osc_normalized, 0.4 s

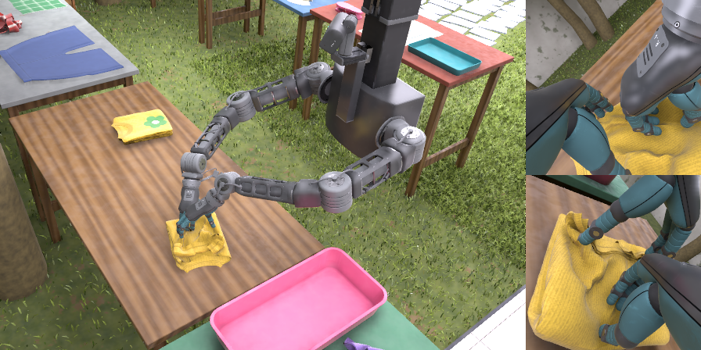R 671 -85 21, 1 1 -100, 61 80 1, 28, tips 15 26 124, 21 69 125, 4 69 125, -12 67 121. L 686 -15 68, 0 0 -100, -97 25 0, 96, tips 15 10 124, 21 -104 124, 4 -105 125, -13 -105 121. Base. Camera 1201 1122 1335, -43 -64 -63, -85 52 6

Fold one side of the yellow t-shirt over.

[0.000, 0.000, 0.000, 0.000, 0.000, 0.000, 0.57, 0.003, -0.004, 0.002, 0.000, -0.012, 0.000, 0.000, -0.013, -0.002, 0.000, -0.019, 0.000, 0.000, 0.000, 0.000, 0.000, 0.000, 0.000, -1.00, 0.000, 0.000, 0.000, 0.000, 0.000, 0.000, 0.000, 0.000, 0.000, 0.000, 0.000, 0.000, 0.000, 0.000, 0.000]
